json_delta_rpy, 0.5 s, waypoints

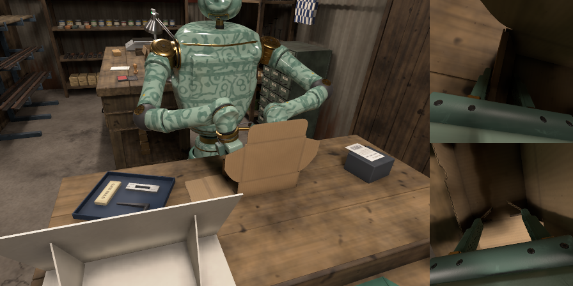R 528 -105 76, 4 23 -97, 100 -2 4, 71. L 543 87 30, 54 -2 -84, -2 -100 1, 37. Base. Camera 1201 -439 583, -82 31 -48, 35 94 2

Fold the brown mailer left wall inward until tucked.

{"right": {"position": {"x": 1.1, "y": -0.3, "z": -13.6}, "rotation": {"roll": -0.7, "pitch": -0.8, "yaw": 0.1}, "grip": 0.64}, "left": {"position": {"x": 1.3, "y": 11.6, "z": -3.6}, "rotation": {"roll": 0.1, "pitch": 0.0, "yaw": -0.1}, "grip": 0.18}}
